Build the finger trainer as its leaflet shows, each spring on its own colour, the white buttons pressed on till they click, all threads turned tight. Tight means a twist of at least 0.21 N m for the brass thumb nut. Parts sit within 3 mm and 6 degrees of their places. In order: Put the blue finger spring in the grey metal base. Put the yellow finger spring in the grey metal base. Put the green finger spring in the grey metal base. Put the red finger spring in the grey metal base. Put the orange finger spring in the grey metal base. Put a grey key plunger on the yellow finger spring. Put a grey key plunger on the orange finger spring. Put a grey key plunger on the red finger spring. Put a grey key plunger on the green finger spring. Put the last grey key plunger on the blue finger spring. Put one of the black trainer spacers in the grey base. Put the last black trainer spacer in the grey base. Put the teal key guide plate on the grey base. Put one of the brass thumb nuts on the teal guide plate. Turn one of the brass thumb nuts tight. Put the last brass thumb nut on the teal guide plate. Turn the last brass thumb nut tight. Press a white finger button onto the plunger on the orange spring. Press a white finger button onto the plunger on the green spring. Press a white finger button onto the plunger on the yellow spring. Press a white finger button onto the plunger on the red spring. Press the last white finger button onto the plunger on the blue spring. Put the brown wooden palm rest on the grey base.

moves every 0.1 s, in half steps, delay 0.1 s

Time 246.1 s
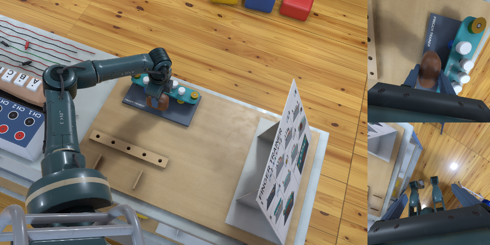C560 R544727262500600500531500405110e554682188 L499785431500600499536501593043e434716395

hold
hold
L502508500
L502516502500498500500
L502520500
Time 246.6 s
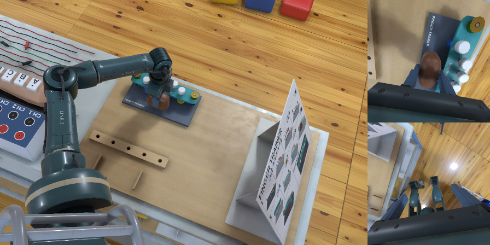C560 R544727262500600500531500405110e554682188 L499786432500600500537500593043e435717396

L500518500
L498518500
L498518500
L500518498
